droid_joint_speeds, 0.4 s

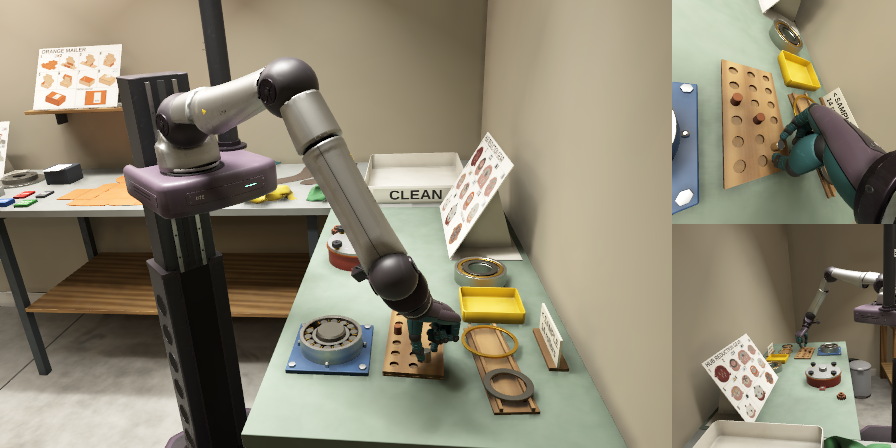R joints -9 77 -1 66 -126 -49 53, 585 192 886, 0 -1 -100, -9 100 -1, 13, tips 15 27 124, 15 67 126, 6 43 74, -10 40 66, -21 39 59. Torso joints 879. Base. Camera 1113 -409 1461, -74 56 -37, 62 78 -6

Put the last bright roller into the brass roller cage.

[0.00, 0.00, 0.00, 0.01, 0.00, 0.01, 0.00, 0.99, 0.000, 0.011, 0.000, 0.003, -0.018, -0.002, 0.000, 0.000, 0.000, 0.000, 0.000, 0.000, 0.000, 0.000, 0.000, 0.000, 0.000, 0.000, 0.000]
